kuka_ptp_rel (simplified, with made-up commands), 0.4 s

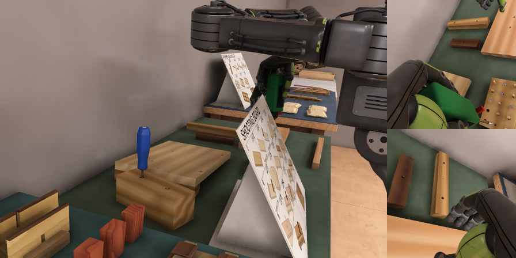R joints 73 88 -87 121 50 -56 59, 428 -405 143, 0 -1 -100, 98 -21 0, 47, tips 15 15 125, 21 78 125, 4 78 125, -12 79 122, -27 80 109. L joints 92 6 -81 129 61 -95 89, 293 -95 261, -2 -1 -100, -86 52 1, 35, tips 16 -19 124, 21 -69 126, 4 -69 126, -13 -67 121, -28 -65 110. Torso joints 450. Base. Camera 23 909 408, 46 -85 -26, -87 -49 7

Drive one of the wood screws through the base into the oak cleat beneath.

R: PTP_REL {A1 0.02, A2 -0.07, A3 0.01, A4 0.02, A5 -0.03, A6 -0.09, A7 0.05}
R: GRIP(47.7)
L: PTP_REL {A1 0.46, A2 4.47, A3 1.46, A4 -1.33, A5 1.84, A6 0.70, A7 -4.21}
L: GRIP(20.2)
